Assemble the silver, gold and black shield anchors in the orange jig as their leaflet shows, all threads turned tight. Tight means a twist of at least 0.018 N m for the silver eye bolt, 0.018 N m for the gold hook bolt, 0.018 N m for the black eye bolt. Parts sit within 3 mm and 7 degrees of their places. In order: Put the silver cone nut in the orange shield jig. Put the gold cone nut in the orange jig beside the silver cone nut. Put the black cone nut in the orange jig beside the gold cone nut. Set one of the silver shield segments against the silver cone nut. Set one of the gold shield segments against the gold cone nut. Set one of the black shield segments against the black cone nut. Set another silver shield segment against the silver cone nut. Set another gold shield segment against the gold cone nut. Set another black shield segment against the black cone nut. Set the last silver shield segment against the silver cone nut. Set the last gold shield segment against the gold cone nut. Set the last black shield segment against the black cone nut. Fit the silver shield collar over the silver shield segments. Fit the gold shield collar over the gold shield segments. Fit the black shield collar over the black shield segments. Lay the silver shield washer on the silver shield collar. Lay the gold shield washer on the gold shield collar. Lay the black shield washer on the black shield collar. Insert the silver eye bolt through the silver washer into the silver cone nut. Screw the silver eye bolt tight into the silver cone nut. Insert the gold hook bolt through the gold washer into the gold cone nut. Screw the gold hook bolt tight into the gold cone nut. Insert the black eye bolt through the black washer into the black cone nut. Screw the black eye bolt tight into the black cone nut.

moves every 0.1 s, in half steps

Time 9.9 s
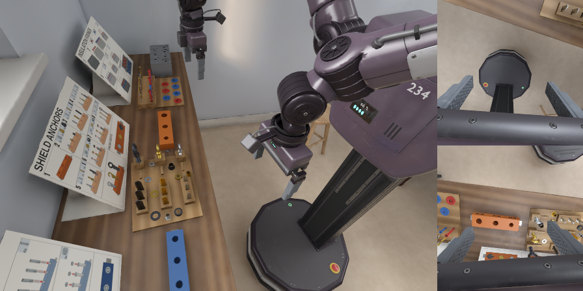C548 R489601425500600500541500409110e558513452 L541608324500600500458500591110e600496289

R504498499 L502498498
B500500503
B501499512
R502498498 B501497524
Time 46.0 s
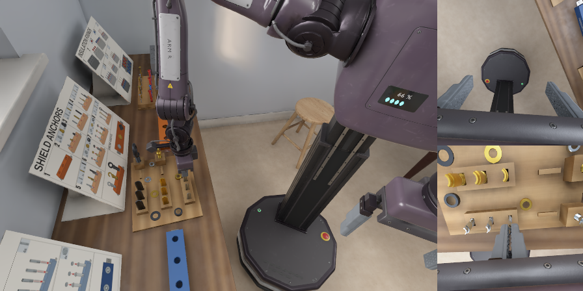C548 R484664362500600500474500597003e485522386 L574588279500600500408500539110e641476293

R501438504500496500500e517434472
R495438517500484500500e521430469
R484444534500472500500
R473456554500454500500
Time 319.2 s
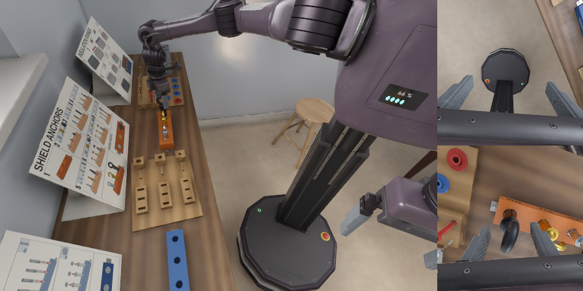C548 R452657448500600500556500417060e518560431 L574588279500600500408500539110e640475293

R502498500500382502500
R502498500500382502500
R504498501500382500500
R502498500500382500500e479474495
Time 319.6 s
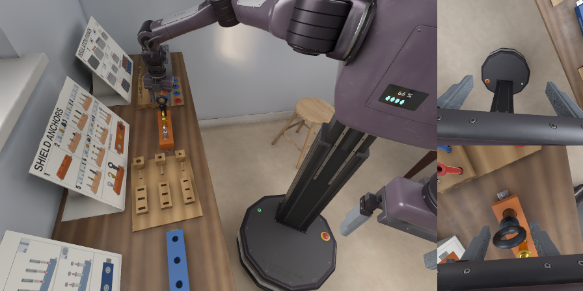C548 R452657448500600500600500503060e516552432 L574588279500600500408500539110e640475293

R502498502500382500500
R502498500500382500500
R504496501500382500500
R502496500500382502500
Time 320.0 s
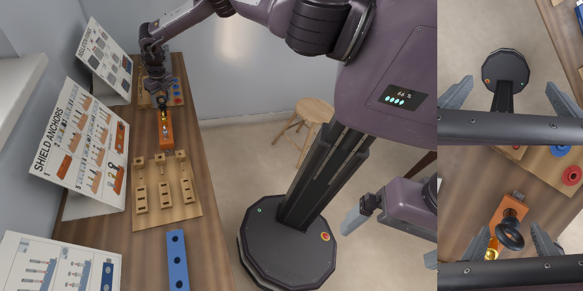C548 R452657448500600500568500573060e512544430 L574588279500600500408500539110e641476293

R502498500500382502500e482474489
R504498501500392500460
R504498501500434500460
R504498501500476500460
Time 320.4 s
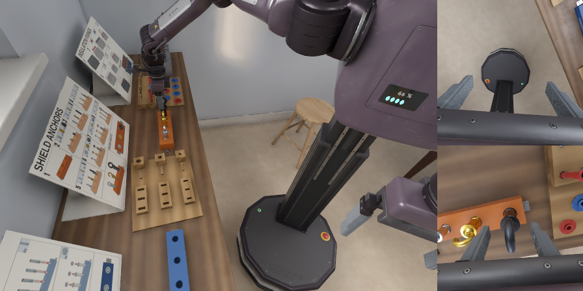C548 R452657448500600500491500600060e509539428 L574588279500600500408500539110e641475293

hold
R502498500500502502460
R502498500500502502465
R504498501500500500500
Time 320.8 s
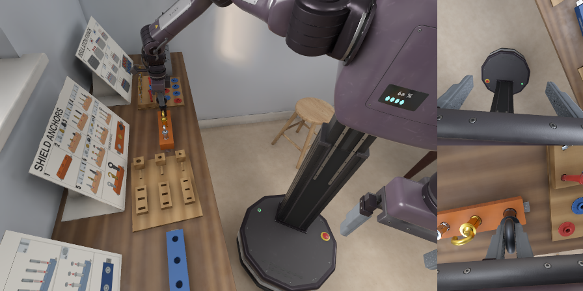C548 R452657448500600500489500599011e509539428 L574588279500600500408500539110e641475293

hold
R504498501500508500500
R502504500500550500500
R502508500500594500500
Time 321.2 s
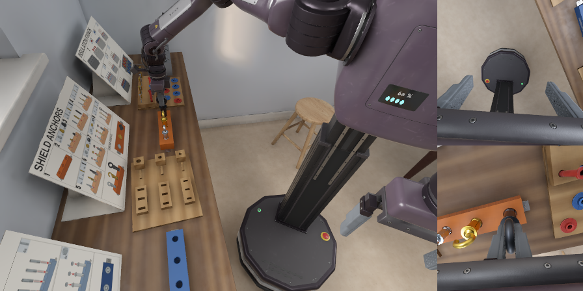C548 R452657448500600500505500600011e510540428 L574588279500600500408500539110e641475293

R502508500500616500500e513546508
R504508501498618500500e519546509
R504510501498618500500e515546506
R504510501500620500500e514548504
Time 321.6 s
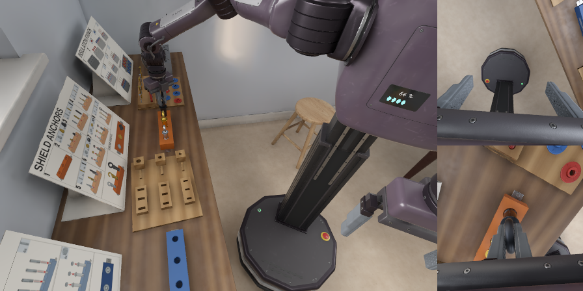C548 R452657448500600500580500561011e513548431 L574588279500600500408500539110e640476293

R504510501500620500500
R504510501498620500500
R504510501498620500500
R504510501498620500500
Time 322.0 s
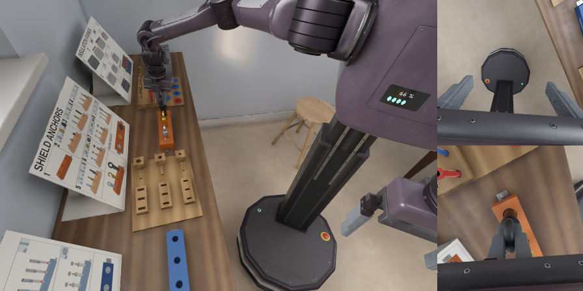C548 R452657448500600500597500475011e516556431 L574588279500600500408500539110e640476293

R504510501498620500500
R504510501500620500500
R506506501500618500500
R506504501498612502540
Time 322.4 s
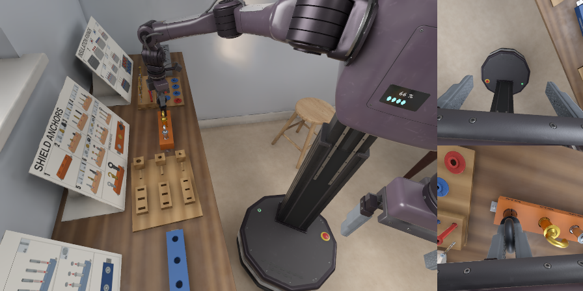C548 R451657448500600501541500409011e518562430 L574588279500600500408500539110e640476293

R506504501498570500540
R506504501500526500540
R506504501500504500540
R502498500500500500535
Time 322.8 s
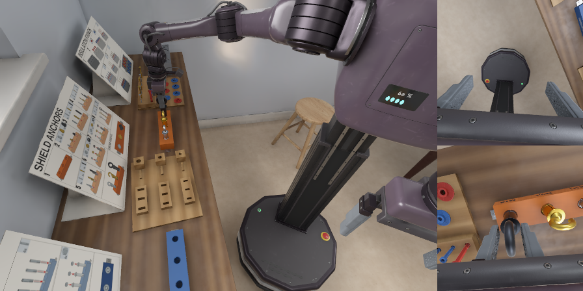C548 R452658448500600500511500401039e519564430 L574588279500600500408500539110e640476293

R502496498
hold
hold
R504498501498492502500
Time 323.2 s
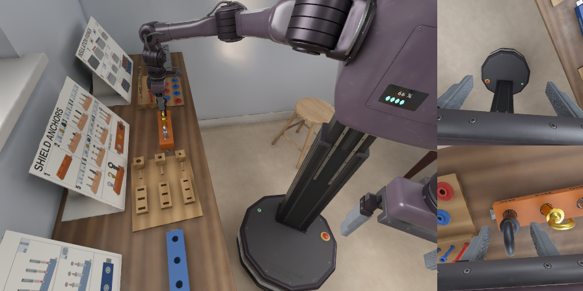C548 R452657448500600500511500401060e519564430 L574588279500600500408500539110e641475293

R502496502500450502500
R502494502500406500500
R502494500500386500500
R504496501500382500500e490478500
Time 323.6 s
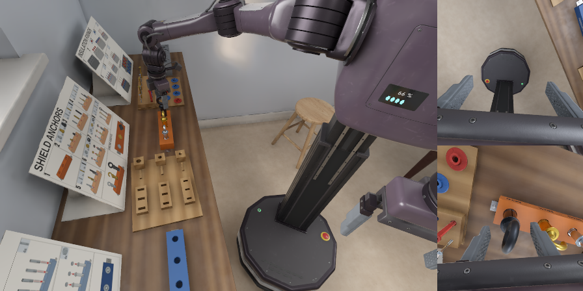C548 R452657448500600500564500423060e518560431 L574588279500600500408500539110e640475293

R502498498500382500500
R502498500500382502500
R504498503500382502500
R504498501500382500500
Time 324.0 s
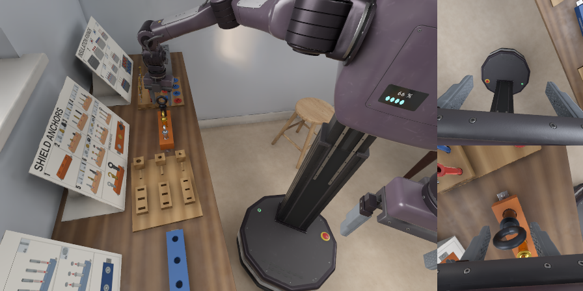C548 R452657448500600500600500492060e516553431 L574588279500600500408500539110e640476293

R502498498502382500500
R502498500500382502500
R504498501500382500500e481472491
R502496500500382500500
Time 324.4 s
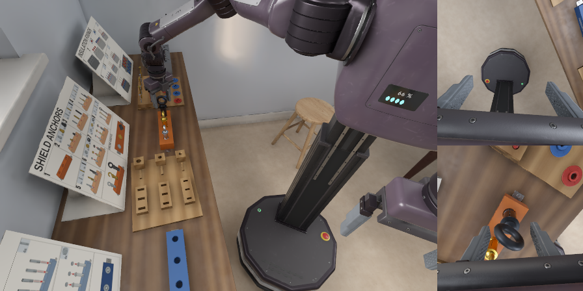C548 R452657448500600500559500580060e513546430 L574588279500600500408500539110e640475293

R502496500500384502500
R504498501500392502500
R504498501500432500500
R502498500500476500500
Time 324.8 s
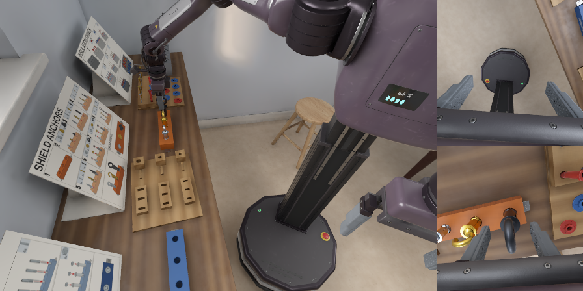C548 R452657448500600500490500600060e509539428 L574588279500600500408500539110e640475293

R502498500
hold
R504498501500502500460
R502498500500500500460
R502498500500500500460
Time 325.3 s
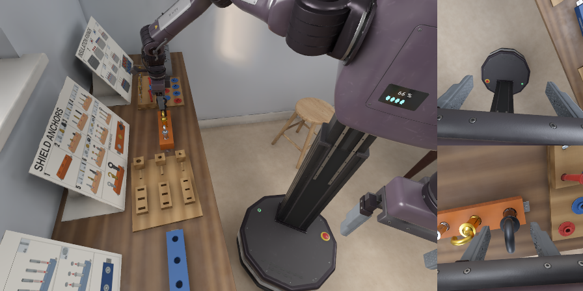C548 R452657448500600500489500599055e509539428 L574588279500600500408500539110e640475293

R502498500500500500460
R504498501500500500460
hold
hold
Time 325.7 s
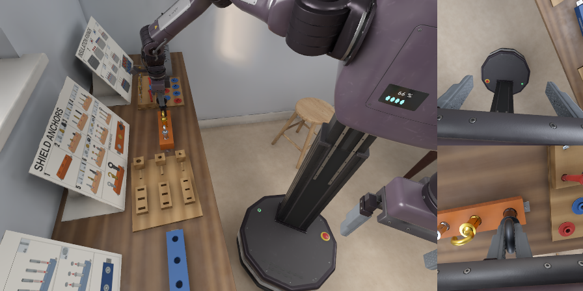C548 R452657448500600500489500599011e509539427 L574588279500600500408500539110e640475293

hold
R502498500500508502500
R502504500500550502500
R502508500500594500500e513544508
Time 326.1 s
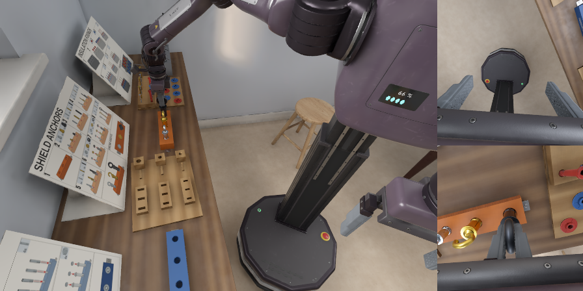C548 R452657448500600500505500600011e509540428 L574588279500600500408500539110e640475293

R502508500500614500500
R502508500500620502500
R502510500500620502500
R502510500500618500500
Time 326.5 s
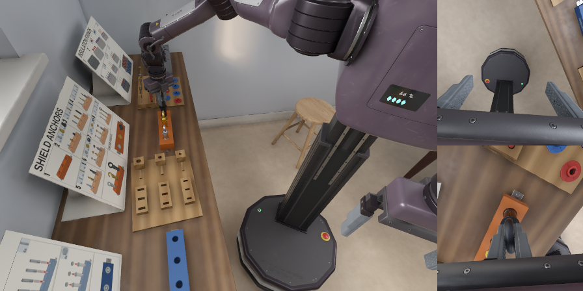C548 R452657448500600500573500569011e513549430 L574588279500600500408500539110e640475293

R502510502500620500500
R504510503500620500500
R504510501500618500500
R504510501500620500500
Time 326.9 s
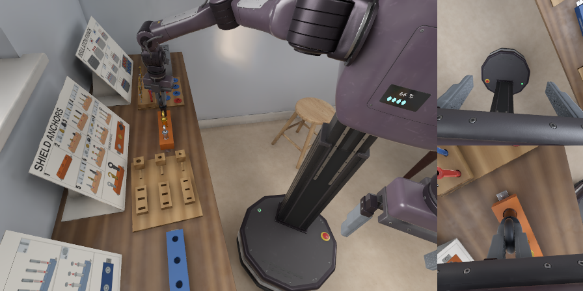C548 R452657448500600500599500486011e516556431 L574588279500600500408500539110e640476293

R504510501500620500500e511544494
R504510503498620500500
R506506501498620500500
R506504501500612500540
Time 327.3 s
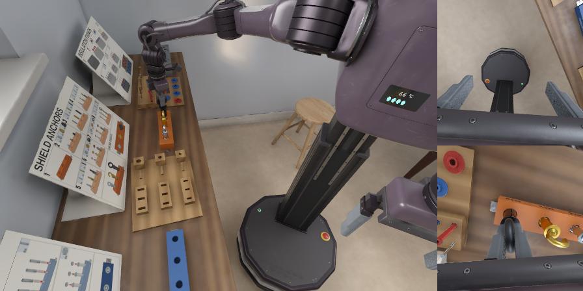C548 R451657448500600500540500409011e518563430 L574588279500600500408500539110e640476293

R506504501500568500540
R506504501498524500540
R506504501500504500540
R506504499500500500540
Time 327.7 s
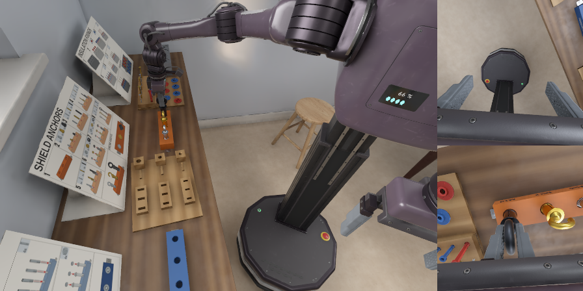C548 R452657448500600500511500401016e519565430 L574588279500600500408500539110e640476293

R502500498500500500536
hold
R504496501
hold
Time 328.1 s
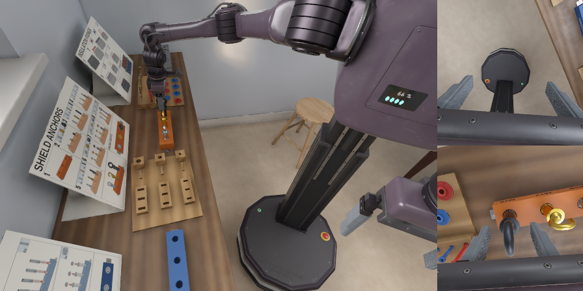C548 R452658448500600500511500401060e519565430 L574588279500600500408500539110e641476293

hold
R502498500500492500500
R502496500500450500500
R502494500500406500500
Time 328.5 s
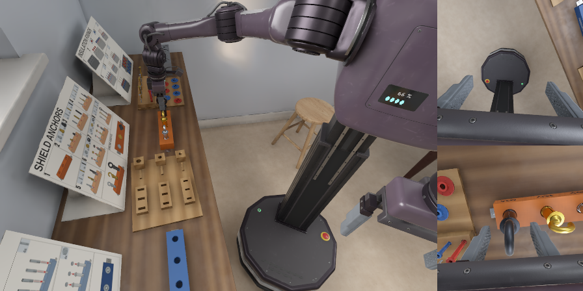C548 R452658448500600500527500404060e519564430 L574588279500600500408500539110e641476293

R504494501500386500500
R504496501500382500500
R504498501500382500500
R502498500500382500500e486476498
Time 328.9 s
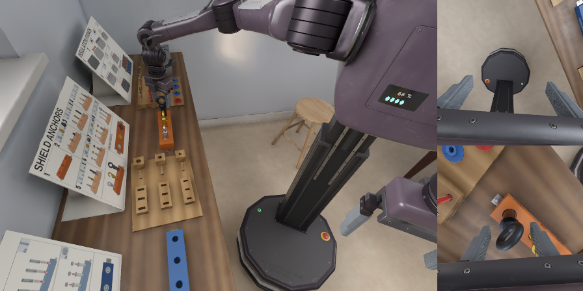C548 R452657448500600500591500459060e517557431 L574588279500600500408500539110e641476293

R502498500500382502500
R502498500500382502500
R504498503500382500500
R504498503500382500500
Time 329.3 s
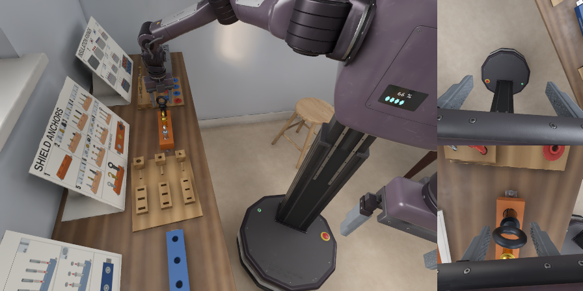C548 R452657448500600500589500546060e515550431 L574588279500600500408500539110e641476293

R502496500500382500500
R502496500500384500500e480474489
R502498500500384500500
R502498500500390502460
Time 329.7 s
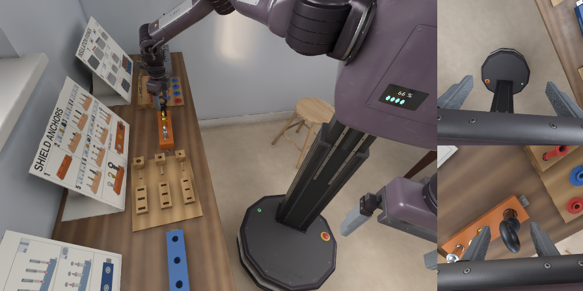C548 R451657448500600500520500598060e510543429 L574588279500600500408500539110e640475292

R504498501500432502460
R504498501500476500460
hold
hold
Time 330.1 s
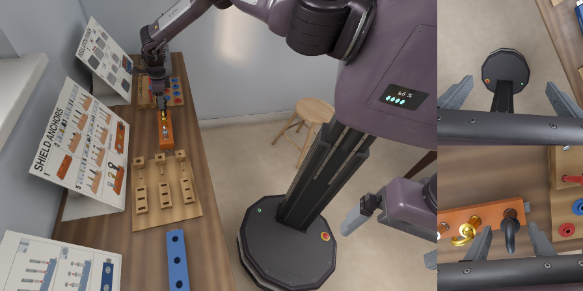C548 R452657448500600500488500599047e509540428 L574588279500600500408500539110e640475292

R504498501500502500460
R504498501500502502467
hold
R502498500500500500500
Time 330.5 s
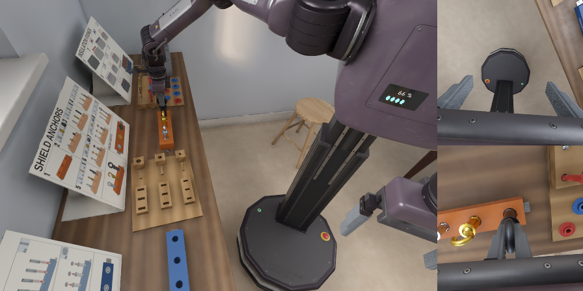C548 R452657448500600500489500599011e510540428 L574588279500600500408500539110e640475292

hold
R502498500500508500500
R502502500500550500500
R502508500500594502500
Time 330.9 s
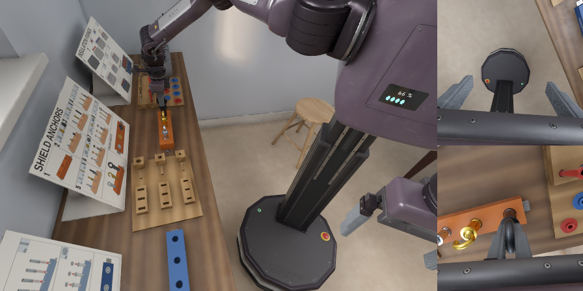C548 R452657448500600500505500600011e510541428 L574588279500600500408500539110e640475292

R502508500500614502500e517546511
R502508500500618500500e517550507
R502508500498620500500
R502508500500618500500
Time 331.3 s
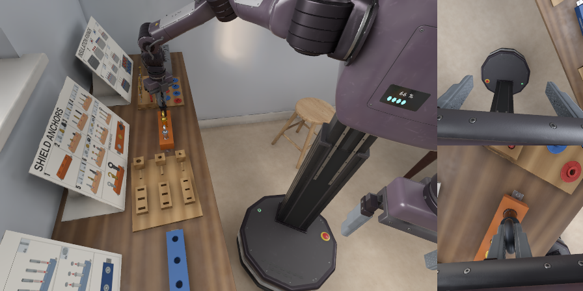C548 R452657448500600500580500560011e513550430 L574588279500600500408500539110e640476293

R504510501500618500500
R504510501500620502500
R504510501500620502500
R504510501498618500500
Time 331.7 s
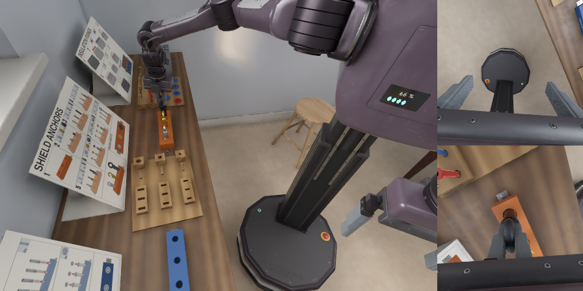C548 R452657448500600500597500475011e516557431 L574588279500600500408500539110e640476293

R504510501498620500500
R504510501500620500500
R504506501500620500500
R506504501498610502500
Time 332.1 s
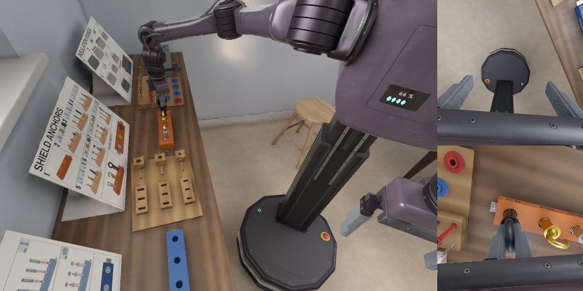C548 R451657448500600501541500409011e518563430 L574588279500600500408500539110e640476293

R506504501498568502500
R504504501498526500500
hold
hold
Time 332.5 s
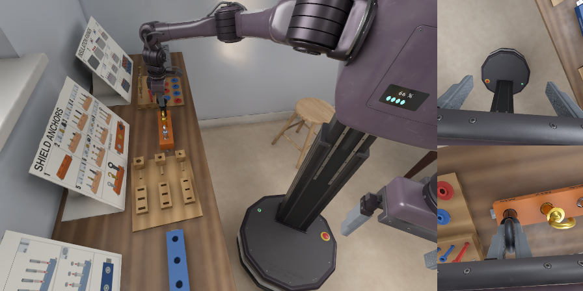C548 R451657448500600500511500401011e518565429 L574588279500600500408500539110e640476293

R504504499500500500540
R504504501500500500540
R504504501500500500540
R504504501500500500540
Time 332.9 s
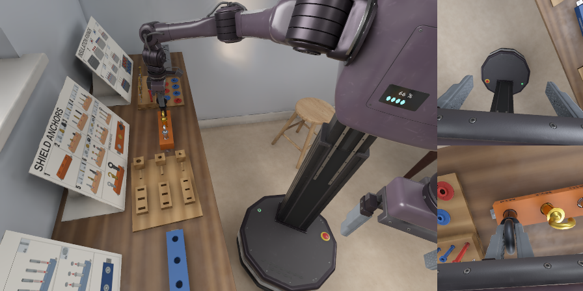C548 R452658448500600500511500401022e519565429 L574588279500600500408500539110e640476293

R504500501500500500538
hold
hold
hold
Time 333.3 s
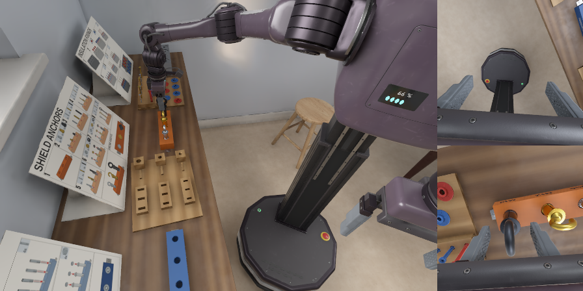C548 R452658448500600500511500401060e519565430 L574588279500600500408500539110e641475293

R502498500498490500500
R502496500498450500500
R502494500500406502500e495484503
R502494500500386502500
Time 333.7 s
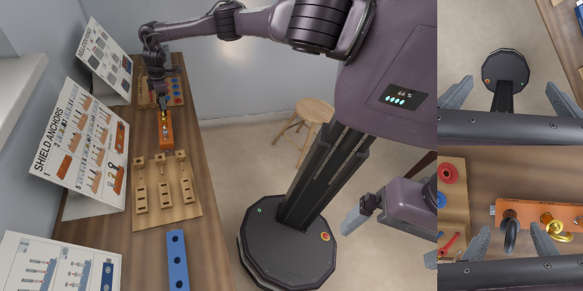C548 R452658448500600500536499407060e518563430 L574588279500600500408500539110e640475293

R504496501500382500500
R504498501502382500500
R502498500500382502500
R502498500500382500500
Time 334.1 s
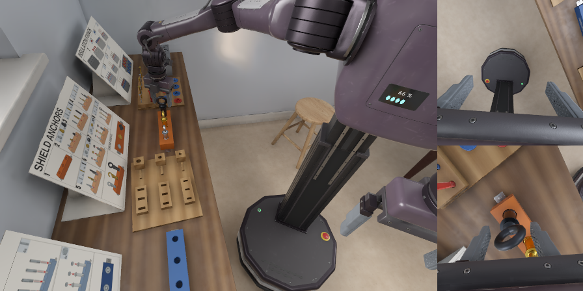C548 R452657448500600500598500480060e517556431 L574588279500600500408500539110e640475292

R502496500500382500500
R504498501500382502500e486472500
R504498501500382502500
R502496500500384500500
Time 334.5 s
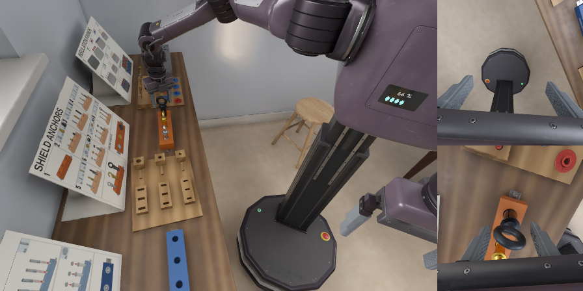C548 R452658448500600500583500556060e514549431 L574588279500600500408500539110e641476293

R502496500500382500500e480470487
R502498498500382500500
R504498501500390502460
R504498501500432502460
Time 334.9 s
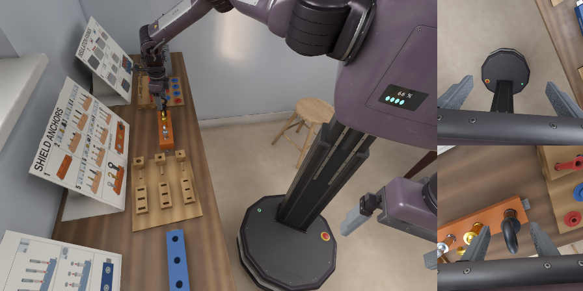C548 R451657448500600500509500600060e510541428 L574588279500600500408500539110e641475293

R504498503500476500460
hold
R502498500
R502498498500502500460
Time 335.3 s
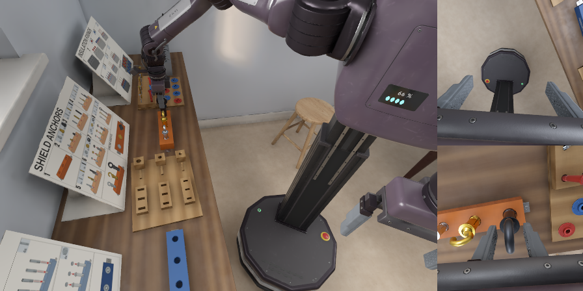C548 R452657448500600500488500599032e509540428 L574588279500600500408500539110e641475293

R502498500500502502468
hold
R504498501500500500500
hold
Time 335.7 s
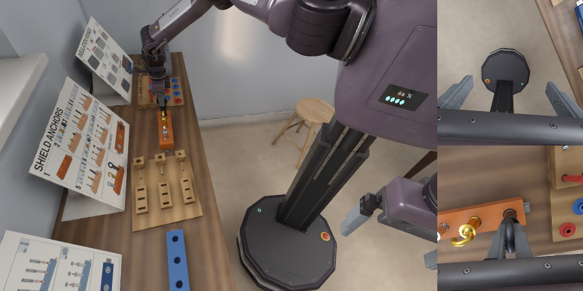C548 R452657448500600500489500599011e509540428 L574588279500600500408500539110e641475293

R504500501500508500500
R504504501500550500500
R502508500500594500500e511542506
R504510501500614500500
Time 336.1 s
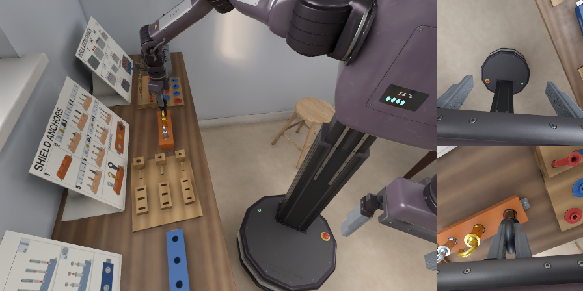C548 R452657448500600500525500597011e511544429 L574588279500600500408500539110e640476293

R504510501500620500500
R504510501498620500500
R504510501498618500500
R504510501500620500500
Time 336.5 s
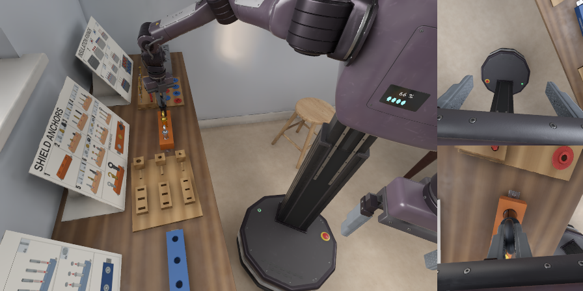C548 R452657448500600500591500541011e514551430 L574588279500600500408500539110e640476293

R504510501500620500500
R504510501500620502500e514546498
R504510501500620500500e513546494
R504510501498620500500
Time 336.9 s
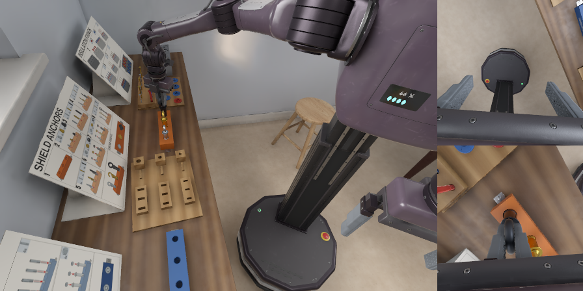C548 R452657448500600501593500464011e517559430 L574588279500600500408500539110e640476293

R504510501498620502500
R504508501500620502500
R504504501500612500540
R504504501498570500540
